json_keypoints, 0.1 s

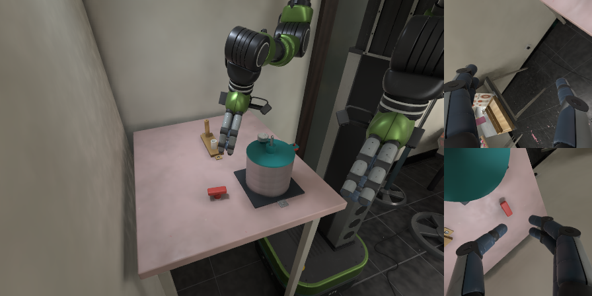R 489 95 159, 37 32 -88, 40 80 45, 35, tips 0 -27 145, 12 26 146, -12 26 147. L 356 365 202, 59 31 -75, -64 -38 -67, 126, tips 0 75 145, 12 -74 147, -12 -74 147. Camera 648 542 486, -25 -78 -57, -94 33 -3
{"right": {"points": [444.5, 57.5, 264.3, 477.6, 73.2, 146.7, 499.6, 117.4, 171.9], "thumb": [0.0, -26.7, 145.0], "index": [11.5, 25.9, 146.2], "middle": [-11.5, 25.7, 146.5]}, "left": {"points": [284.8, 328.2, 291.8, 308.8, 337.6, 153.7, 402.4, 393.4, 251.0], "thumb": [0.0, 75.2, 145.4], "index": [11.5, -74.1, 146.5], "middle": [-11.5, -74.1, 146.5]}}

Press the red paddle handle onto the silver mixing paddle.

{"right": {"points": [447.2, 62.5, 256.8, 476.1, 83.3, 138.9, 515.8, 110.7, 166.5], "thumb": [0.0, -25.9, 145.0], "index": [11.5, 26.0, 146.2], "middle": [-11.5, 25.8, 146.5]}, "left": {"points": [284.8, 328.1, 291.7, 308.8, 337.6, 153.6, 402.4, 393.3, 251.1]}}
